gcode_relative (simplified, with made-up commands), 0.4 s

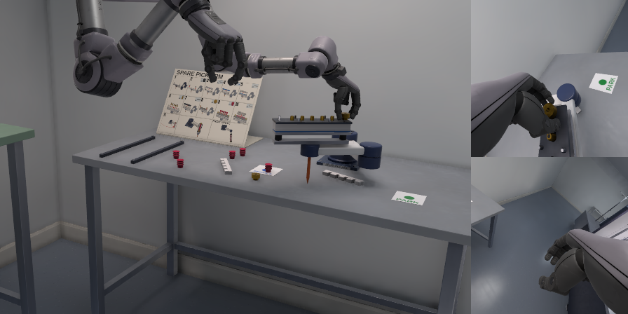R 480 -321 408, 1 0 -100, 100 -1 1, 32, tips 15 23 124, 23 71 125, 5 71 125, -11 40 66, -27 37 59. L 578 315 231, 0 -1 -100, -51 -86 1, 32, tips 15 -24 124, 23 -70 125, 5 -70 126, -11 -40 66, -27 -37 59. Base. Camera 1003 -1310 564, -42 86 -28, 89 45 3

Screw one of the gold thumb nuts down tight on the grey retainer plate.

T1 G91 G1 X0.0 Y0.0 Z0.0 A0.0 B0.0 C0.0 S32.5
T2 G91 G1 X0.6 Y1.4 Z0.0 A-0.1 B0.1 C42.0 S22.7
T2 M100 (thumb) 0.2 -3.5 -0.1
T2 M100 (index) 0.2 5.1 0.0
T2 M100 (middle) 0.0 5.9 0.0
